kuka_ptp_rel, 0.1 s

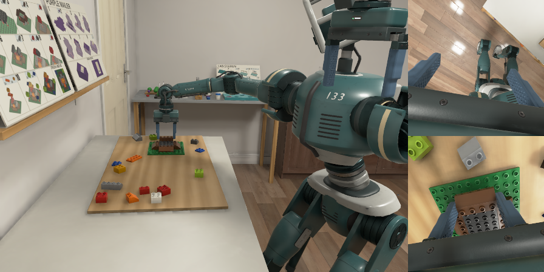R joints 85 94 -97 63 -85 80 81, 293 -711 858, 0 -1 -100, -93 37 0, 62. L joints 157 52 -113 98 135 -115 48, 325 273 1236, 0 0 -100, 0 -100 0, 110. Torso joints 344. Base. Camera 826 656 1310, -45 -84 -29, -89 46 3

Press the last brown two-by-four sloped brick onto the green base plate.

R: PTP_REL {A1 -0.52, A2 -0.16, A3 -0.45, A4 -0.08, A5 0.50, A6 -0.85, A7 -0.02}
R: GRIP(49.4)
